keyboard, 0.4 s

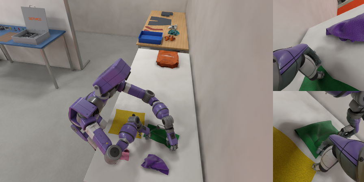R 75 1137 750, -13 99 1, 99 13 -1, 34, tips 15 22 125, 21 71 125, 4 72 125, -12 71 121. L 279 1141 653, 0 100 1, -41 -1 91, 28, tips 15 -25 124, 21 -68 125, 4 -69 126, -12 -69 122. Base. Camera 1956, 1 66 75, 100 -2 0

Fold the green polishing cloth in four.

R> index 1 1 1 L> d1 f3 x3 thumb 0 -3 0 index 0 3 0 middle 0 4 0 ring 0 3 0
